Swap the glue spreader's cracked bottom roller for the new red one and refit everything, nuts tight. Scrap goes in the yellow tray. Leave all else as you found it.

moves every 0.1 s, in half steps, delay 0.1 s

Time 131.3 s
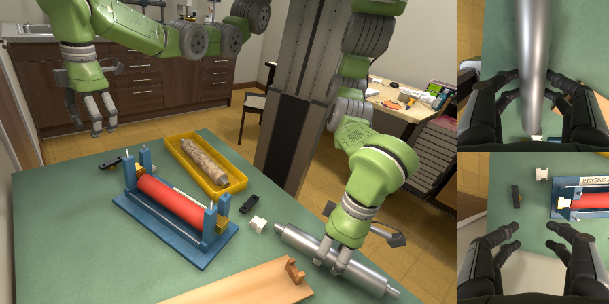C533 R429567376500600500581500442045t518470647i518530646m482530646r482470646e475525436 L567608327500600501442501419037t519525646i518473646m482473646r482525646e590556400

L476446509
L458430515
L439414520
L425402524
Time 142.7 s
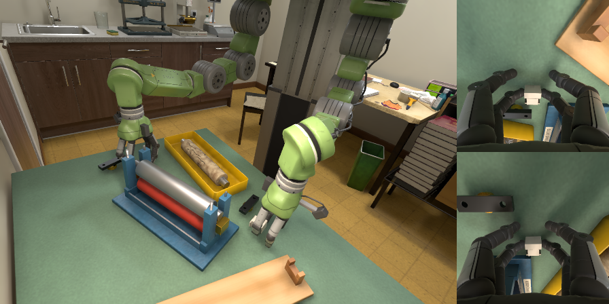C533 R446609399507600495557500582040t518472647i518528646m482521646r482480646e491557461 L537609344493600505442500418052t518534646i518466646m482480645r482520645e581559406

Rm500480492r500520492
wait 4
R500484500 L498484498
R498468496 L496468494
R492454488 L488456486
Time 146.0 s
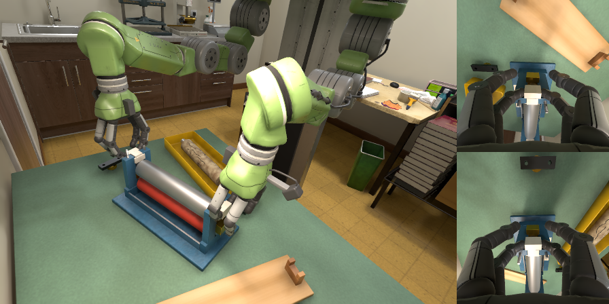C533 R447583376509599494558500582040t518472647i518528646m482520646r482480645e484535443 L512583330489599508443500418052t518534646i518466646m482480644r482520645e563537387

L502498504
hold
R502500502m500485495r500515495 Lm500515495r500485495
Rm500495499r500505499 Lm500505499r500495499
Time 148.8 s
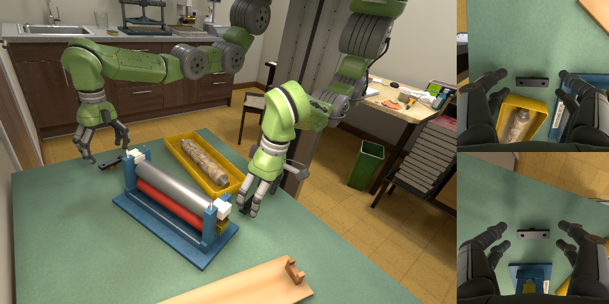C533 R422599398505600497558500581084t518450647i518550647m482550647r482450647e475544453 L530599360496600503442500418084t518550646i518450647m482450646r482550647e581557416

hold
R504516502 L502516502500502500500
R504532502 L502532502
R504538502500502500500 L502540502
R504532502 L500534502
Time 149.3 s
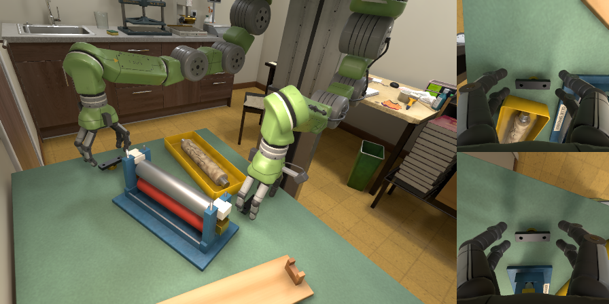C533 R422603398505600497558500581084t518450647i518550647m482550647r482450647e475546454 L530603360496600503442500419084t518550646i518450647m482450646r482550647e581558416

R504520502 L502520502
R502506502
hold
hold
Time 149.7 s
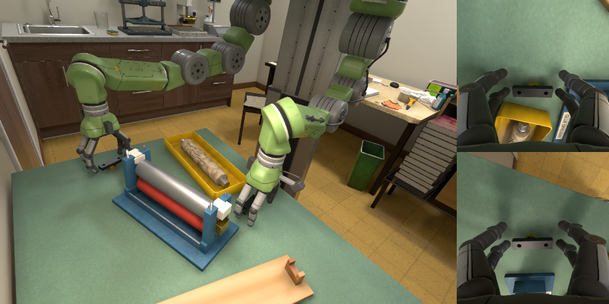C533 R422607398505600497559500581084t518450647i518550647m482550647r482450647e475548454 L530607360496600503442500419084t518550646i518450647m482450646r482550647e582561416

Lm500509500r500491500
Lm500518501r500481500
Lr500483501
Lm500515501r500484501
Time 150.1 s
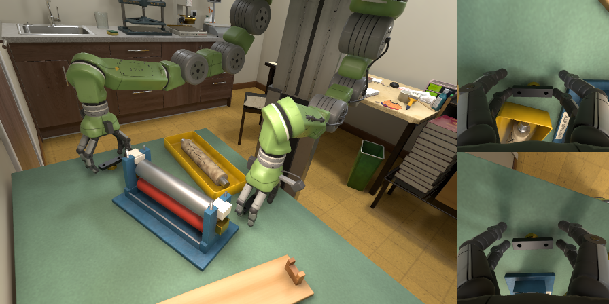C533 R422607398505600497559500581084t518450647i518550647m482550647r482450647e475548454 L530607360496600503442500419084t518550646i518450647m482458647r482542647e582561416

Lm500517500r500483500
hold
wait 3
Rm500481500r500519500
Rm500482501r500519501
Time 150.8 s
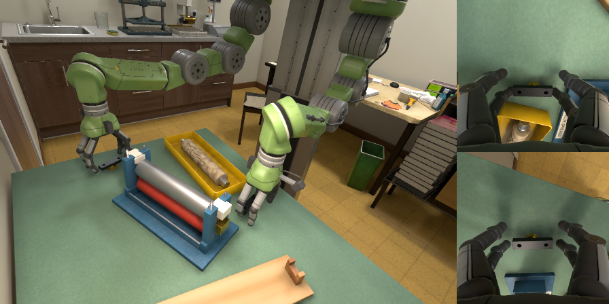C533 R422607398505600497559500581084t518450647i518550647m482550647r482450647e475548454 L530607360495600503442500419085t518550646i518450647m482459649r482542649e582561416

Rm500483501r500518500
Rm500483500r500518499
Rm500482499r500519498
hold
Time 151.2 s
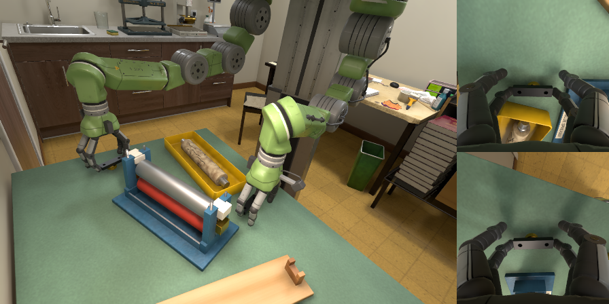C533 R422607398505600497559500581084t518450647i518550647m482542648r482459648e475548454 L530607360495600503442500419085t518550646i518450647m482459649r482542649e582561416

hold
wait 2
R504488500 L500484500
R506474498 L498462496
R512462492 L490430488
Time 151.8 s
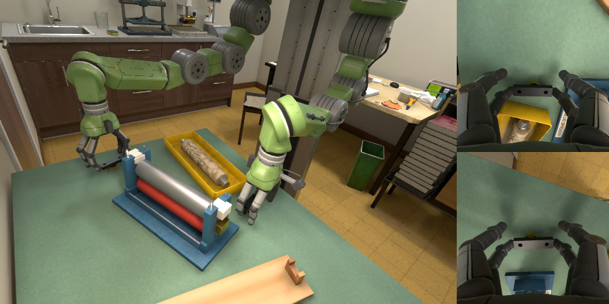C533 R422607398505600497559500581084t518450647i518550647m482542648r482459648e475548454 L530606360496600503442500419085t518550646i518450647m482459649r482542649e581561416

R520454487 L485406480
R529442477 L481390475
R537432469 L481386471
R541426465 L479396471
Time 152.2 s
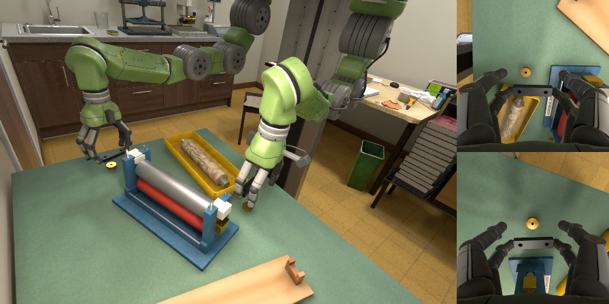C533 R427596394504600496559500581084t518450647i518550647m482542649r482459648e477544452 L526585355496600503442500419085t518550646i518450647m482458649r482541649e577549411

R545422463502498500500 L477412469
R543424463 L471434461
R543430465 L461452451
R545442465 L454472441
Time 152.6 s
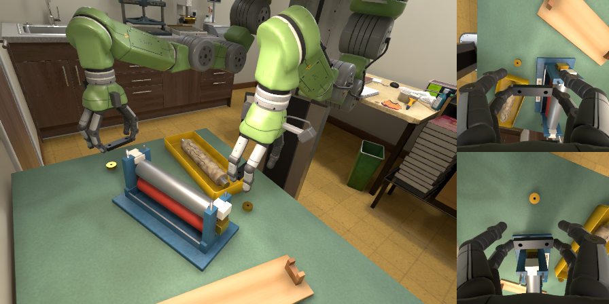C533 R435580385504600497558500581084t518450647i518550647m482542649r482459648e480535447 L520569348496600504441501419085t518550646i518450647m482458649r482541649e571533403

R549454463 L452488437
R551468463 L459500447498498502500
R551480467498498498500 L469510459
R543490477 L481522475
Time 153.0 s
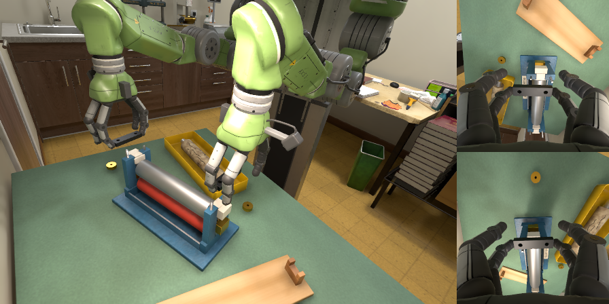C533 R445572377504600497558500581084t518450647i518550647m482542649r482459648e484528442 L510567335496600504442501419085t518550646i518450647m482458649r482541649e561527391

R530492487 L492526490
R516496494 L498520500
hold
L502500502
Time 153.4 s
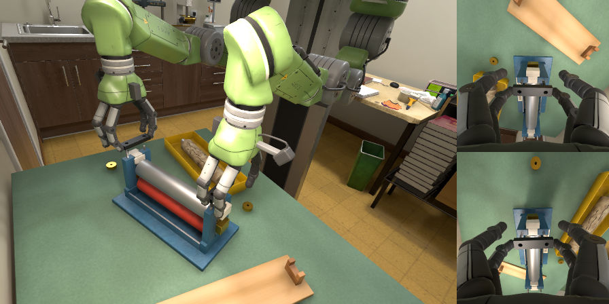C533 R450571374505600497558500582084t518450647i518550647m482542649r482459648e487528440 L508571333496600503442500418085t518550646i518450647m482458649r482541649e558529388

hold
R502498504
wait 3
L502498504
R502498504
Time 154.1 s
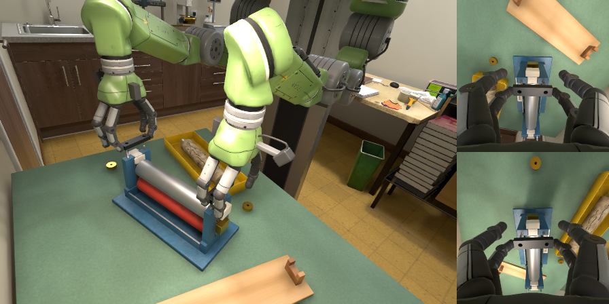C533 R450571374505600497558500582084t518450647i518550647m482542649r482459648e487528440 L508571333495600503442500418085t518550646i518450647m482458649r482541649e559530388

L504498504
L504498504
R502496504
hold
R502498504
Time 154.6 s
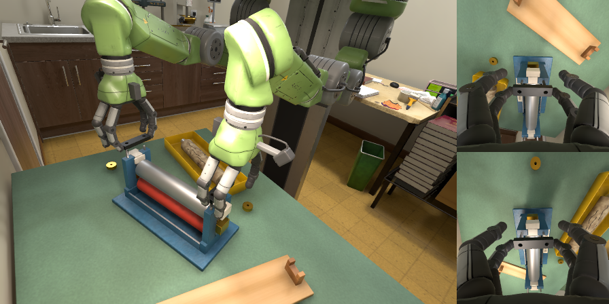C533 R450571374505600497558500582084t518450647i518550647m482542649r482459648e487528440 L508571333495600503442500418085t518550646i518450647m482458649r482541649e559530389

R502506502502502502500 L502504504500500498500
R500514500504502504500e500498490 L502512504498500496500
R500520500e500502494 L502520504
R502522502 L502522502
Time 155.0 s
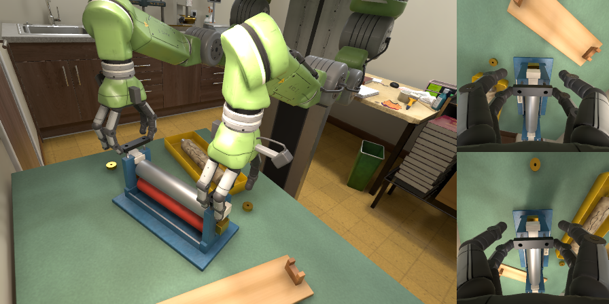C533 R450573374503600499558499581084t518450647i518550647m482542649r482459648e487528440 L508573333497600502442500418085t518550646i518450647m482459649r482541649e558530389

R504524504 L502522502
R502520504 L504518504
R502512504 L504512504
hold
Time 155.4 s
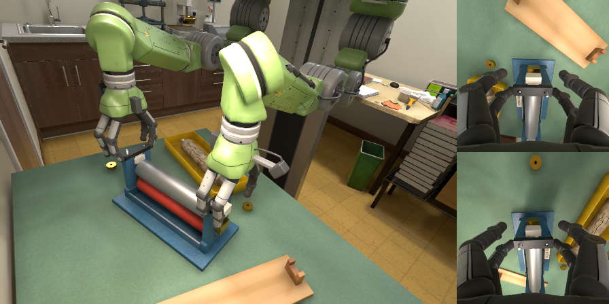C533 R450578374503600499558499581084t518450647i518550647m482542649r482459648e487531440 L508578333497600502442500418085t518550646i518450647m482459649r482542649e558534389

L502500502
hold
Rm500486499r500514499 Lm500512499r500487499
Rm500495500r500505500 Lm500504500r500496500
Rt500499500m500501500r500499500 Lt500501500i500499500m500499500r500501500
Rt500498500i500502500m500501500r500499500 Lt500502500i500498500m500499500r500501500
Rt500497500i500503500m500502500r500498500 Lt500503500i500497500m500498500r500502500
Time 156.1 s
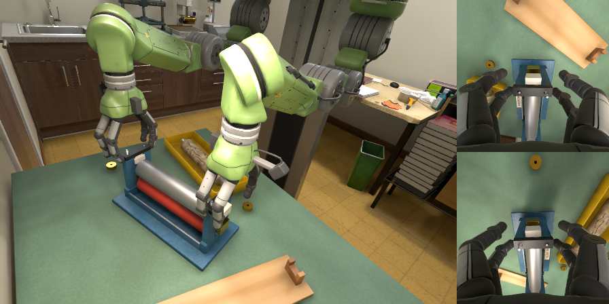C533 R450578374503600498558499581085t518449647i518550647m482544649r482458648e487532440 L508578333497600502442500418086t518551646i518449647m482457649r482543649e558535389

Rt500497500i500504500m500502500r500498500 Lt500503500i500497500m500498500r500502500
R502496502t500497500m500504500r500497500 L502494504t500503500i500497500m500497500r500503500
R502484504t500499500i500501500m500505500r500494500 L502482504t500501500i500499500m500494500r500505500
R502470504t500501500i500499500m500505499r500492499 L502470502t500499500i500501500m500493499r500506499
R502464504m500504499 L502464502m500494498r500505498
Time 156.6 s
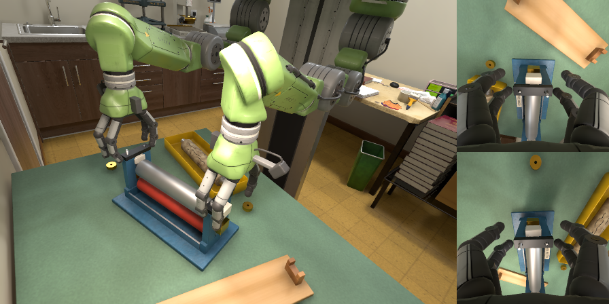C533 R450577374503600499558499581092t518446647i518553647m482547649r482454649e487531440 L508577333497600502442500418092t518554646i518446647m482454649r482547649e558534389

R502466502m500503499 L504466504
R502478502t500501500m500502499r500498499 L502476502
Rm500501499 Lt500499500r500501499
hold
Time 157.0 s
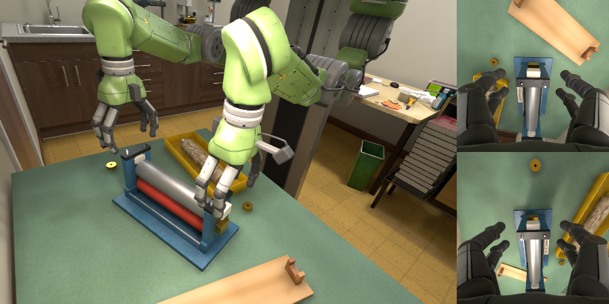C533 R450571374503600498558500581090t518447647i518553647m482552648r482448647e487527439 L508571333497600502442500418090t518553646i518447647m482448647r482551647e558529389

hold
R496498506500492500500t500503500i500498500m500498500r500502500 L508498510500476498500t500496500i500503500m500502499r500498500
R490498512500482500500t500509500i500492500m500493500r500507500 L515498520500450498500t500491500i500508500m500507499r500492500
R484498518500470500500t500512500i500489500m500489500r500511500 L521500531500422496500t500488500i500512500m500511500r500488500
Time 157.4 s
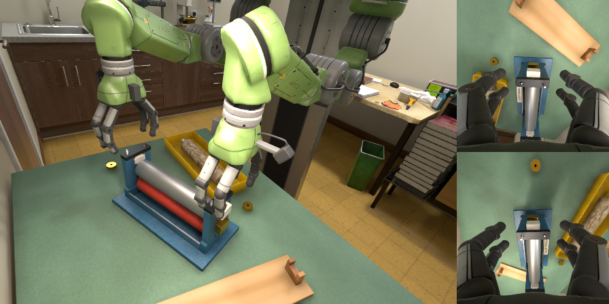C533 R450571374503600499558499582089t518448647i518553647m482552647r482448647e487526440 L508571333497600502444500417089t518552646i518447647m482448647r482551647e558530389

R477500523500460500500i500489500m500489500r500511500 L525502537500402496500i500512500m500513500r500488500
R469508527500448500500t500505500i500488500m500489500r500511500 L529506539498392496500t500495500i500512500m500512500r500488500
R465514531500438500500t500503500i500488500m500488500r500512500 L529514539498388496500t500497500i500512500m500512500r500488500
R465524537500434500500t500506500i500488500m500488500r500512500 L529522537500386496500t500493500i500512500m500512500r500488500
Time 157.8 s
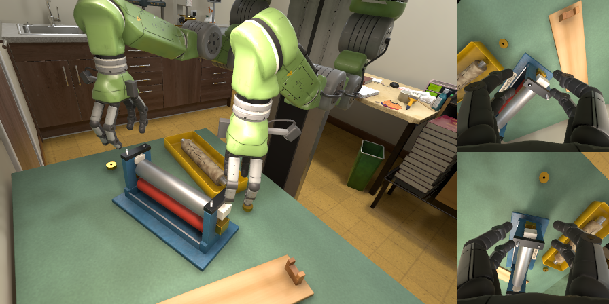C533 R445572378504600500531499595064t518460647i518540647m482539647r482460647e485524441 L514572340499600500512500401062t518540646i518461647m482462646r482538647e562537395

R467534539500430500500t500511500i500494500m500494500r500511500e480540509 L529528537500386496500t500488500i500505500m500505500r500495500e525498535
R469546539500430500500t500512500i500494500m500494500r500506500 L529536537498388498500t500489500i500505500m500505500r500495500
R473556541500432498500t500504499i500493498m500492498r500507498 L527540537496386498500t500496499i500508498m500508498r500492498
R475562541502434498500t500514496i500474492m500474492r500524492 L527546537496386498500t500486496i500527492m500526492r500474492
